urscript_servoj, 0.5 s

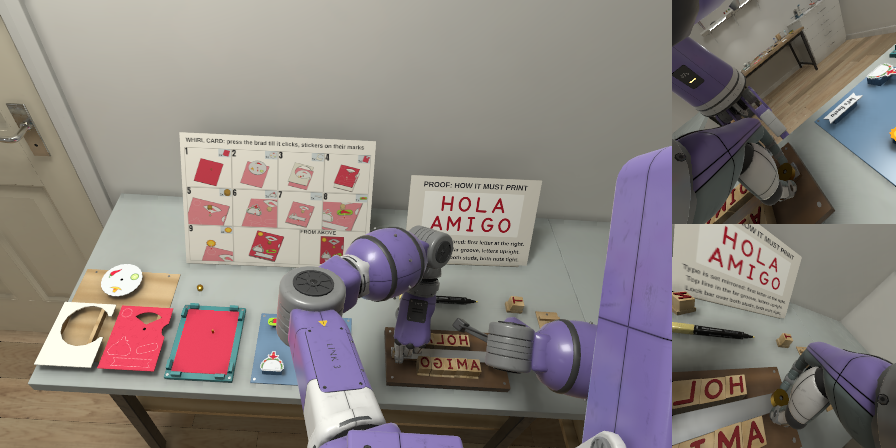R joints 77 27 -84 115 24 -113 118, 433 -81 41, 0 1 -100, 76 -65 0, 14, tips 15 25 125, 15 65 125, 7 45 62, -10 43 56. L joints 96 22 -94 72 104 -102 -136, 433 112 41, 0 0 -100, 99 -13 0, 13, tips 15 -29 124, 15 -68 125, 7 -45 63, -10 -43 56. Torso joints 458. Base. Camera -18 260 894, 67 -1 -74, 4 -100 5
servoj([1.3374, 0.4784, -1.4578, 2.0068, 0.4211, -1.9695, 2.0557]) # right
rq_move(217) # right
set_thumb([0.015, 0.025, 0.125]) # right
set_index([0.015, 0.065, 0.125]) # right
set_middle([0.007, 0.045, 0.062]) # right
set_ring([-0.010, 0.043, 0.056]) # right
servoj([1.6726, 0.3913, -1.6406, 1.2597, 1.8099, -1.7841, -2.3752]) # left
rq_move(222) # left
set_thumb([0.015, -0.029, 0.124]) # left
set_index([0.015, -0.068, 0.125]) # left
set_middle([0.007, -0.045, 0.063]) # left
set_ring([-0.010, -0.043, 0.056]) # left
set_torso([0.458])
set_base([0.000, 0.000, 0.0000])

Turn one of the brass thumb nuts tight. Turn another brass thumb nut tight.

servoj([1.5240, 0.8146, -1.6650, 2.1625, 0.4536, -1.1582, 1.2881]) # right
rq_move(204) # right
set_thumb([0.016, 0.022, 0.124]) # right
set_index([0.015, 0.068, 0.125]) # right
set_middle([0.007, 0.045, 0.063]) # right
set_ring([-0.010, 0.042, 0.056]) # right
servoj([1.5816, 0.6841, -1.5075, 1.4770, 1.9460, -1.3287, -1.6029]) # left
rq_move(216) # left
set_thumb([0.015, -0.027, 0.124]) # left
set_index([0.016, -0.069, 0.125]) # left
set_ring([-0.010, -0.042, 0.057]) # left
set_base([0.000, 0.000, 0.0001])
